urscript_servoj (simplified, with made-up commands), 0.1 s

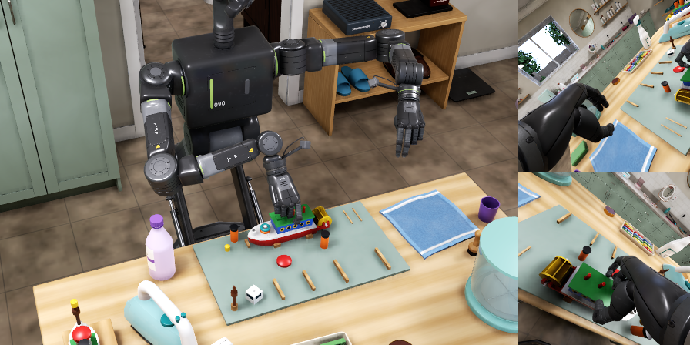R joints 73 15 -74 103 38 -95 79, 484 33 80, -1 7 -100, 100 -1 -1, 33, tips 16 14 111, 16 79 110, 7 45 63, -10 43 56, -22 41 51. L joints 102 83 -85 107 97 -46 -2, 503 354 243, 31 -16 -94, -84 41 -35, 34, tips 15 -23 124, 24 -72 125, 6 -71 125, -10 -40 65, -21 -39 59. Torso joints 279. Base. Camera 1788 -594 1429, -71 29 -64, 37 93 1
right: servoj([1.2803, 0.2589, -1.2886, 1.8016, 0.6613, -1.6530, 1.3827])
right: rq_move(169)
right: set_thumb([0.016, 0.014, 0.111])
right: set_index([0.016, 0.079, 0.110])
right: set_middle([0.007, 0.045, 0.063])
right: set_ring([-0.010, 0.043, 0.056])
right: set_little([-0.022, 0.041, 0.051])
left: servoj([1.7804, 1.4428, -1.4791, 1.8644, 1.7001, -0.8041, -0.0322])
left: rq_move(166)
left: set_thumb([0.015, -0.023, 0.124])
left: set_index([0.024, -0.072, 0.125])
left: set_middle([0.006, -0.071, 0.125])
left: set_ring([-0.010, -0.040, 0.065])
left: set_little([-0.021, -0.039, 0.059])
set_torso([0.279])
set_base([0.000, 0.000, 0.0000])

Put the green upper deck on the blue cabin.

right: servoj([1.2785, 0.2607, -1.2898, 1.8019, 0.6611, -1.6520, 1.3819])
right: rq_move(174)
right: set_thumb([0.016, 0.014, 0.112])
right: set_index([0.016, 0.079, 0.112])
right: set_ring([-0.011, 0.044, 0.056])
left: rq_move(162)
left: set_thumb([0.015, -0.022, 0.124])
left: set_middle([0.007, -0.072, 0.126])
left: set_ring([-0.010, -0.041, 0.066])
left: set_little([-0.020, -0.039, 0.059])
set_base([0.000, 0.000, 0.0001])
